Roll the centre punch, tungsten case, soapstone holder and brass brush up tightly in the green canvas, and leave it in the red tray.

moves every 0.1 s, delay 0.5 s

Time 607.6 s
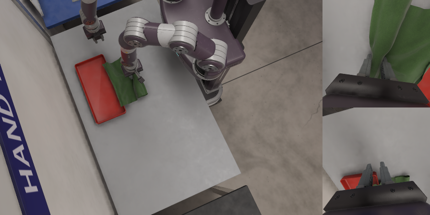C577 R415848418500600500592500540024e442726427 L458863376500600500408500460029e475739373

hold
hold
hold
hold
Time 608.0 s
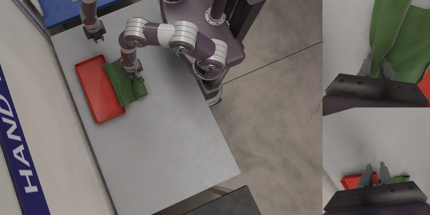C577 R415848418500600500592500540024e442726427 L458863376500600500408500460029e475739373

hold
hold
hold
hold
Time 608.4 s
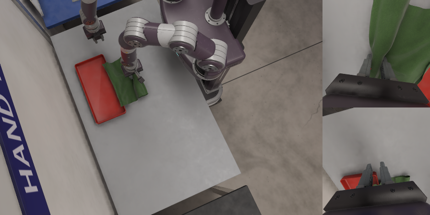C577 R415848418500600500592500540024e442726427 L458863376500600500408500460029e475739373

hold
hold
hold
hold
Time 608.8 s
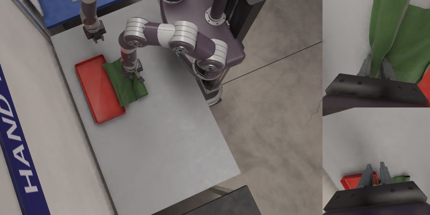C577 R415848418500600500592500540024e442726427 L458863376500600500408500460029e475739373

hold
hold
hold
hold
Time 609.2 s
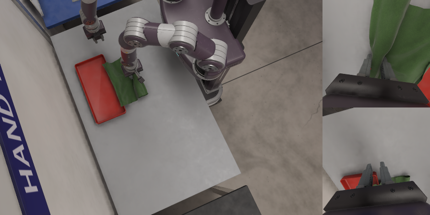C577 R415848418500600500592500540024e442726427 L458863376500600500408500460029e475739373

hold
hold
hold
hold
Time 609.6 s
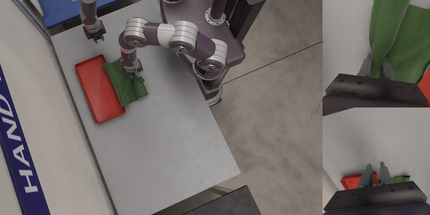C577 R415848418500600500592500540024e442726427 L458863376500600500408500460029e475739373

hold
hold
hold
hold
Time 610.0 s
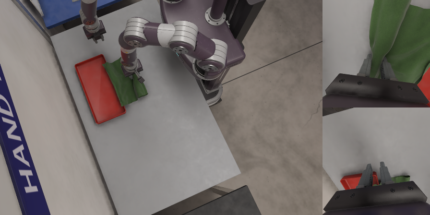C577 R415848418500600500592500540024e442726427 L458863376500600500408500460029e475739373

hold
hold
hold
hold
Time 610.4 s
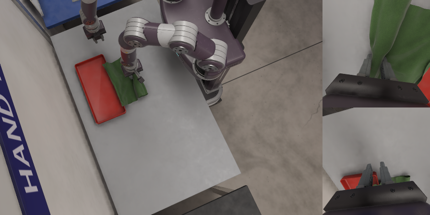C577 R415848418500600500592500540024e442726427 L458863376501600500408501460029e475739373

hold
hold
hold
hold
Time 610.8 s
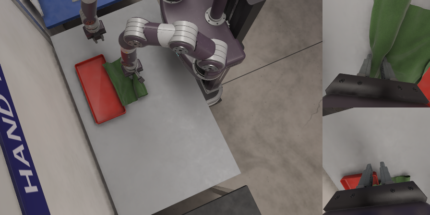C577 R415848418500600500592500540024e442726427 L458863376500600500408500460029e475739373

hold
hold
hold
hold
